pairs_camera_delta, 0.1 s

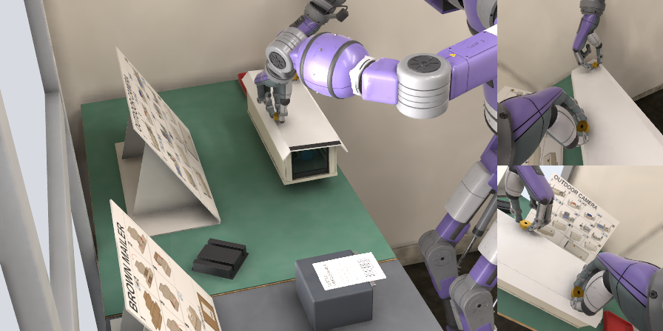R 112 -227 1917, 7 84 53, -98 14 -10, 18, tips 16 30 124, 24 64 125, 6 63 125, -10 40 63. L 66 -115 1743, 7 85 52, 38 46 -80, 17, tips 14 -30 124, 24 -63 126, 6 -62 125, -10 -40 63. Base. Camera 959, -6 -85 -53

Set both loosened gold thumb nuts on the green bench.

R: position x=+0 y=+0 z=+0 rotation rx=-1.9 ry=-19.4 rz=-12.3 grip=-15 thumb thumb_x=+1 thumb_y=+13 thumb_z=-4 index index_x=-1 index_y=-8 index_z=-2 middle middle_x=+0 middle_y=-6 middle_z=-2 ring ring_x=+0 ring_y=+0 ring_z=-2 | L: position x=+0 y=+0 z=+0 rotation rx=-1.1 ry=-19.8 rz=-11.7 grip=-15 thumb thumb_x=+2 thumb_y=-14 thumb_z=-4 index index_x=-2 index_y=+10 index_z=-3 middle middle_x=+0 middle_y=+6 middle_z=-2 ring ring_x=+0 ring_y=+0 ring_z=-2 | base forward=+0 left=+0 turn_left=+0.0
